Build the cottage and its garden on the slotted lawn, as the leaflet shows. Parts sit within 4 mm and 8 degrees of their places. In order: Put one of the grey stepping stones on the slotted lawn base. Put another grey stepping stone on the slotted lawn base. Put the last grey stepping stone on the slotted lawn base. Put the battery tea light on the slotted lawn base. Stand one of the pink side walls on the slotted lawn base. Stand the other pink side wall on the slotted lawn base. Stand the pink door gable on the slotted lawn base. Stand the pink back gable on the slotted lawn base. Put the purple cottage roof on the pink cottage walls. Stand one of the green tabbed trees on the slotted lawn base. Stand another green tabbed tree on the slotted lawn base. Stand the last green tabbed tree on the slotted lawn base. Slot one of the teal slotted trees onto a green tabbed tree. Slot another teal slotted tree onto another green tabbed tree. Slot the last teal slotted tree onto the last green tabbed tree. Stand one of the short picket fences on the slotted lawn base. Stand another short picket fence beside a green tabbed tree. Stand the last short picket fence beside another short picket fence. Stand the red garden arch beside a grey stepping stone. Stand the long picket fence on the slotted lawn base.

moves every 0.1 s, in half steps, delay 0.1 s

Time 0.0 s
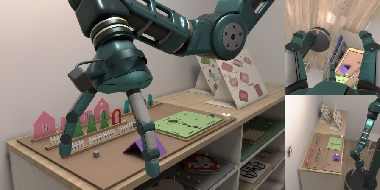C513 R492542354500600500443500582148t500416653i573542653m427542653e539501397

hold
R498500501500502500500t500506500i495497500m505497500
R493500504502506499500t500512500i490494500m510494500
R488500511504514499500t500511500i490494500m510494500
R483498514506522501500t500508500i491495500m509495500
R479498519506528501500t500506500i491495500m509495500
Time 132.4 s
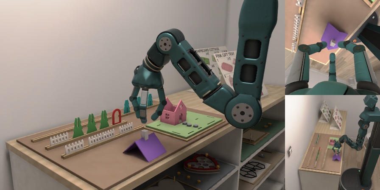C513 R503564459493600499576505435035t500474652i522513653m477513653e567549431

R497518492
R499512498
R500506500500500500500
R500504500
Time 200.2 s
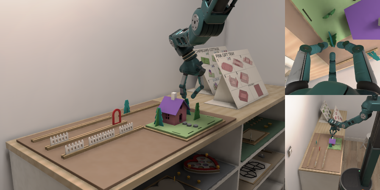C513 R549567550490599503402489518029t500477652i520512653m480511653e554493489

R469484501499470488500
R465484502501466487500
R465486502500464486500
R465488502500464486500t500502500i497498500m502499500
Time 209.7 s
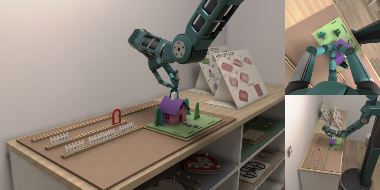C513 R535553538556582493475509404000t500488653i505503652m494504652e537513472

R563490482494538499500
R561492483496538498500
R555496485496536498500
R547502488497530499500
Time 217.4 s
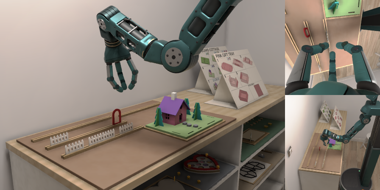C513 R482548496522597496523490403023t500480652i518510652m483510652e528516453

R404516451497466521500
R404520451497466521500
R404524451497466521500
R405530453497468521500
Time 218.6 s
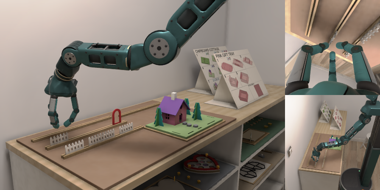C513 R432573472490599496574505433023t500480652i518510652m483510652e515510445

R500516500
R501508502
R501504502
hold
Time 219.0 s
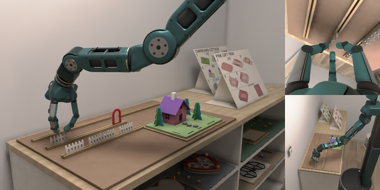C513 R432576472489599496574505433023t500480652i518510652m483510652e514509445

hold
R500506500
R500512500500498500500
R500520500
R498526501
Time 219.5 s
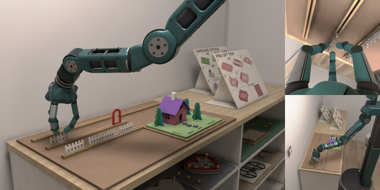C513 R432577472489599496574505433023t500480652i518510652m483510652e514509445

R498526501
R500524500t500503500i498499500m502499500
R502518499t500505500i496498500m504498500
R502512499t500505500i496498500m504497500
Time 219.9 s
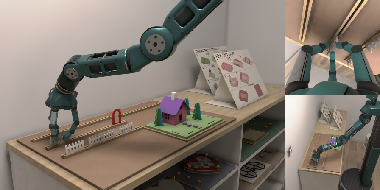C513 R432583472489599496574505433023t500480653i517510652m483510652e512507446

R500506500t500505500i496498500m504497500
Rt500505500i496497500m505497500
Rt500505500i496497500m505497500
Rt500505500i495497500m505497500
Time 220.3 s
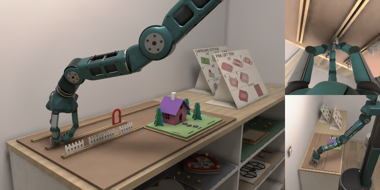C513 R432585472489599496574505433011t500487653i513507653m488507653e512507446

Rt500500499i495497500m500500499
R500500500i494497499
Rt500500499i494496499
Rt500510497i492496495m510494496
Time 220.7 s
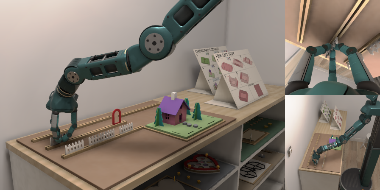C513 R432585472489599496574505433007t500487653i509505654m489506653e512507446

Rt500515493i485491489m517490491
Rt500519490i480489485m521488487
Rm518490488
Rm518490487
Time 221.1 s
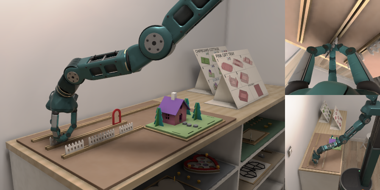C513 R432585472489599496574505433001t500488653i506504652m494504651e511506446

hold
hold
R500490500
R501480502
R508470502500504500500
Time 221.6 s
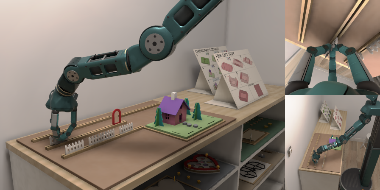C513 R432584472489599496574505433001t500489653i506504652m494504651e512507446

R519466504500510500500
R539466508499518498500
R558470511499526496500
R572476514499532496500
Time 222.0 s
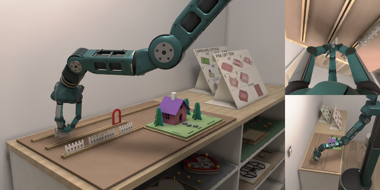C513 R438576473489599496567505426001t500489653i506504652m494504651e518512445

R579482517499536496500
R583486519499538496500
R584488518499540496500
R584492518501540494500
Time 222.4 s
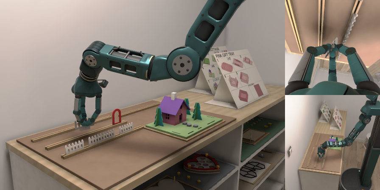C513 R455572476491600499545503411001t500489653i506504652m494504651e530520442

R583494519501540494500
R583494519499540496500
R584496518499538496500
R584498518498538494500
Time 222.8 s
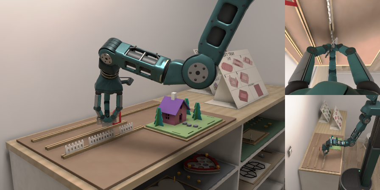C513 R473571480493600501517502402001t500489653i506504652m494504651e540525440

R584500518498540494500
R583500519501540494500
R583502519501538494500
R583502519499538496500
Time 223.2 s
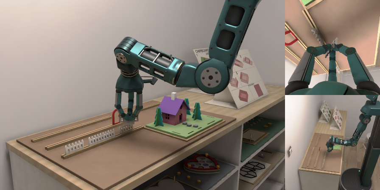C513 R491571484497600502488502401001t500489653i506504652m494504651e549528439

R584504518499538496500
R584506518499538496500
R583508519499540496500
R582510517499540496500
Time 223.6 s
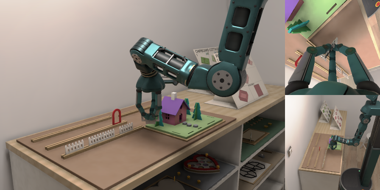C513 R509572488499600502461502408000t500489653i506504652m494504651e557530437

R579512517501538494500
R571516515500532493500
R559518513499526496500
R540524509499518498500
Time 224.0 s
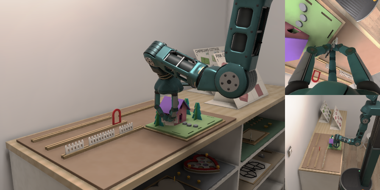C513 R526575491503600501438503421000t500489653i506504652m494504651e562530435

R522524504501510497500
R508520502
R503512501
R500506500500500500500
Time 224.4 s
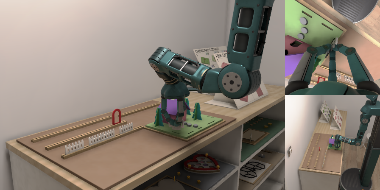C513 R530579492504600501433504426000t500489653i506504652m494504651e564531434

R500504500
hold
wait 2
R499500498
R501502497501502502500
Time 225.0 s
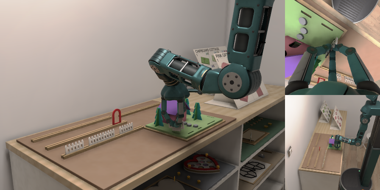C513 R530580492504600501433504426000t500489653i506504652m494504651e565531434

R501504497
R500506500503500501500
R500506500
R500508500500500500500
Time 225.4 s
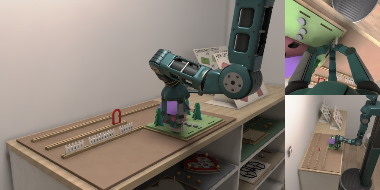C513 R530581491504600502433504426000t500489653i506504652m494504651e565531434

R498508501
R497506502
R498504501501500502500
R502504499503500505500
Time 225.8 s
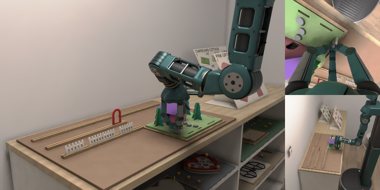C513 R530582492504600502433504426000t500489653i506504652m494504651e565531434

R503506498508500509500
R503508498509500510500
R505508497509500510500
R505508497508500509500
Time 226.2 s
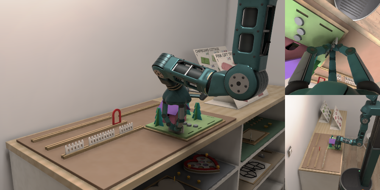C513 R530583491500600506432504426000t500489653i506504652m494504651e568531431

R502506496506500506500
R502504499
hold
hold
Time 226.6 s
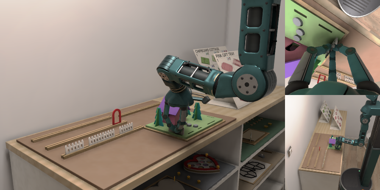C513 R531584491494599511432504427000t500489653i506503652m494503651e572531428

Rt500514493i486492490m514492491
R500502500t500505498i495497497m505497497
Rt500499500i501500500m499500500
Rt500499500m499501500
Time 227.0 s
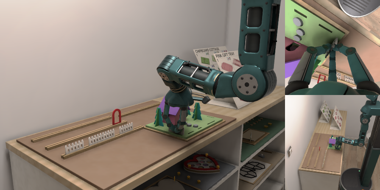C513 R531584491494599511432504427001t500488653i506504652m494504651e572531428

Rt500499500i501501500m499501500
Rt500498499i502501500m498501500
Rt500495499i507504500m495503500
Rt500494499i509505500m492505501
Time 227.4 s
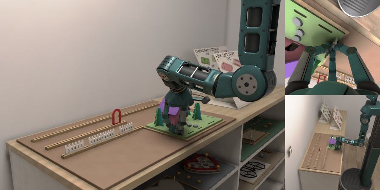C513 R531585491494599511432504427007t500485653i509505652m491505651e572531428

Rt500497500i507504500m494504501
R500494500i503502500
R500482500t500501500
R496470498
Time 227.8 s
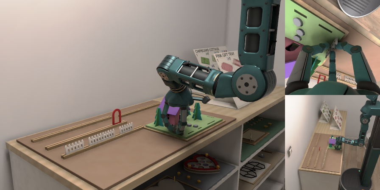C513 R531584491494599511432504427020t500481653i516509652m485509652e572531428

R489466495498498501500
R476466490498496501500
R452468479497492499500
R429474470497486499500t500499500i502501500m498501500
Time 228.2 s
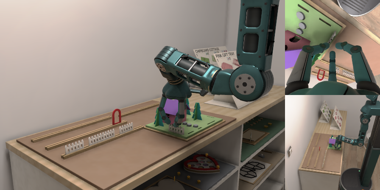C513 R527577489494599510434503425020t500481653i516509652m485509652e570531429

R412478465496482501500
R404482461493482500500
R402486458493482500500
R402488458493482500500
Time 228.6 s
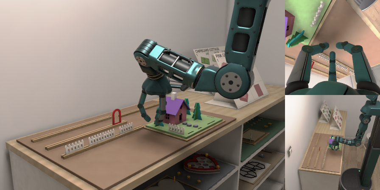C513 R511572483493600507442502418023t500480653i517510652m483510652e561530434

R400490459494482502500
R400492459494482502500
R400494459496482501500
R399496457496480501500
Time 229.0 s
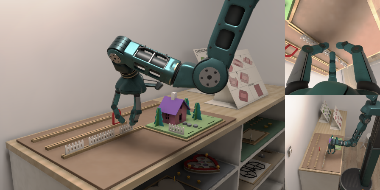C513 R487570473493600501455498411023t500480653i518510652m483510652e547527437

R399498457494480502500
R400500459494482502500
R402504458494482502500
R407508462494482502500
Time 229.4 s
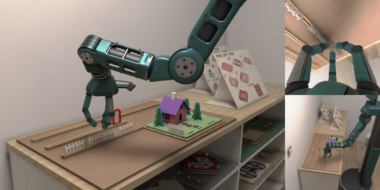C513 R465570464493600497468494405023t500480653i518510652m483510652e530521438

R419512465496484501500
R436516473497488502500
R460520484498492501500
R481522493
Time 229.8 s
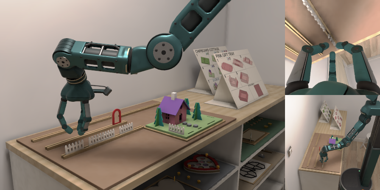C513 R449573457493599493478491403023t500480653i518510652m483510652e515512437

R493516497
R499510498
R500506500
hold
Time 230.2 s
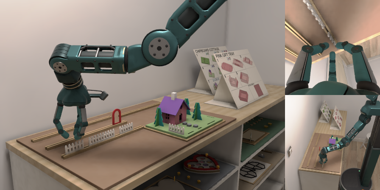C513 R447576456493599493479491403023t500480653i518510652m483510652e512509436

hold
R503506501
R504512499
R503520498
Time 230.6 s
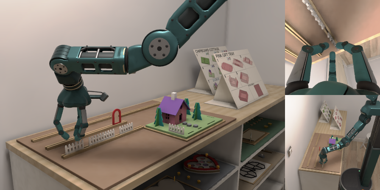C513 R447577457493599493479491403023t500480653i518510652m483510652e513509436

R502526499
R500526500
R500524500t500503500i498499500m502499500
R500518500t500506500i496498500m504498500
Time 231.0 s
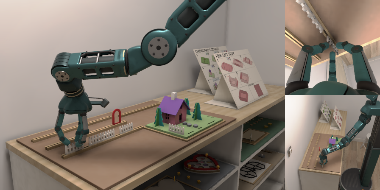C513 R448582456493599493479491403023t500480653i518510652m483510652e512509436

R500512500
R500506500t500506500i496498500m504498500
Rt500506500i496498500m504498500
Rt500506500i496498500m504498500
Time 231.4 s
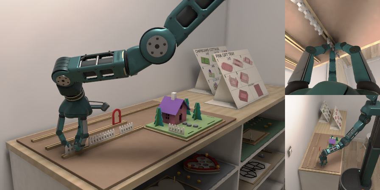C513 R448585456493599493479491403014t500487653i514508652m486508652e511508436

Rt500506499i496498500m504498500
Rt500506499i499500500m504497500
Rm504497500
Ri500500499m505497500
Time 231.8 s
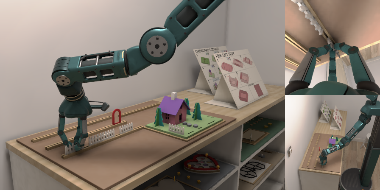C513 R448585456493599493479491403005t500492654i512507653m491505653e511508436

Rt500505498i495497498m504498498
Rt500511494i487493493m511494492
Rt500516490i481489488m517490487
hold
Rt500516490i480489487m518490487
Rt500512493i485492491m513493491
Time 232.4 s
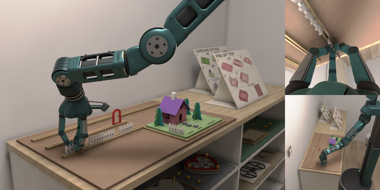C513 R448585456493599493479491403000t500494653i511506652m494504652e511508436

hold
hold
R500490500
R500478500
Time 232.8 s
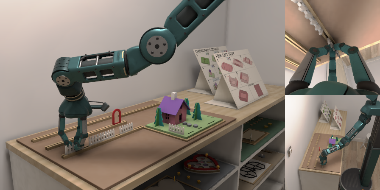C513 R448585456493599493479491403001t500493653i511506652m494504652e511508436

R504460502500502500500
R511444505500504500500
R527430518499510498500
R543424531499516498500t500514492i483490490m515491490
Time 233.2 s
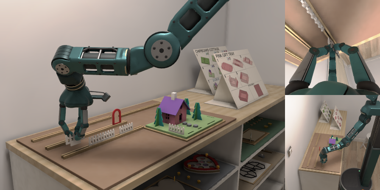C513 R449575457493599493477491403000t500494652i511506652m494504651e514510436

R562430542499522498500t500515491i482489488m517490488
R575440551499524498500t500517490i480488487m518489487
R582452553502522503500
R584460557508520509500
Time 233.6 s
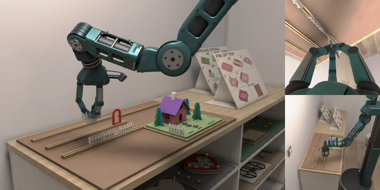C513 R463561466491599494462491408000t500494652i510506652m494503651e522516439

R588468556513518513500
R591474559515516512500
R592478561516518509500
R592482561513522505500
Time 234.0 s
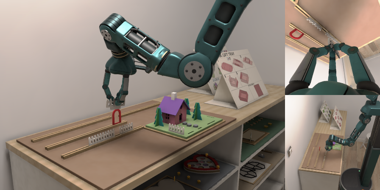C513 R481554478482598504451495413000t500494652i510506652m494503651e537524441

R589486561511524502500
R589488561510526501500
R589492561509528499500
R591494559507530496500
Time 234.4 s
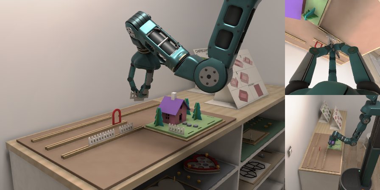C513 R501551491482597515436500423000t500494652i510506652m494503651e549528441

R589496561506530494500
R590498562503532493500
R590500562501534494500
R590502562499534496500
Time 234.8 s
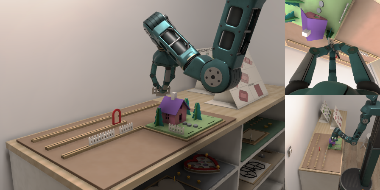C513 R521550504489597521420504440000t500494652i510506652m494503651e554529443

R590506562497534495500
R587508562495536496500
R587510562493538497500
R587512562494538499500
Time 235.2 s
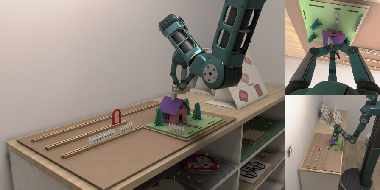C513 R540552517497598520408504462000t500494652i510506652m494503651e556528449

R585516558493538500500
R581518556491536501500
R577522554490536499500
R571524551488536501500
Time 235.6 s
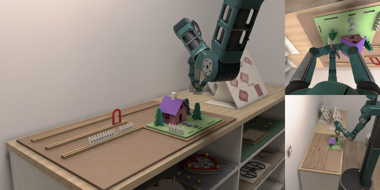C513 R559555529500599513401502488000t500494652i510506652m494503651e559525460

R562530545487534502500
R553536539485532503500
R535540527485528503500
R520542515484522501500
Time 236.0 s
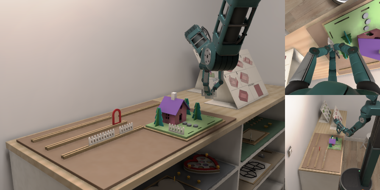C513 R572562538501600502401500513000t500494652i510506652m494503651e562519474

R508552504488512501500
R502562499496506501500
R499560498
R497546499
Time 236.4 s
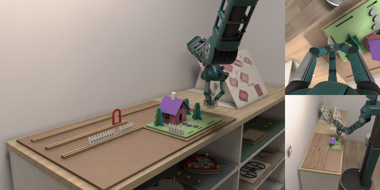C513 R573573539500600495402501521000t500494652i510506652m494503651e564515480

R498526501
R500514500t500512494i486492492m513493492
R500506500
hold
